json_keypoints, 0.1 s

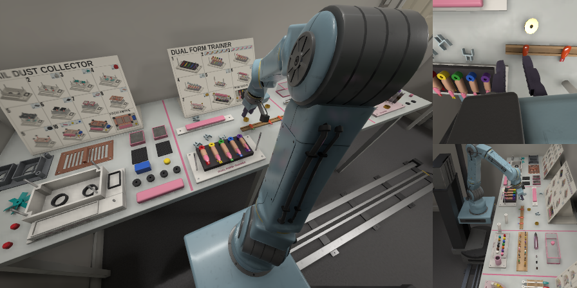R 454 -158 95, 27 6 -96, 22 -98 -1, 28. Base. Camera 12 155 502, 61 -26 -75, -38 -92 0
{"arm": {"points": [422.3, -165.3, 210.6, 448.9, -134.4, 95.3, 459.2, -180.8, 95.0]}, "base": [0.0, 0.0, 0.000]}

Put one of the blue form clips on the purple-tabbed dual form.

{"arm": {"points": [451.9, -220.1, 197.4, 485.9, -185.3, 85.2, 499.1, -230.9, 85.1]}}
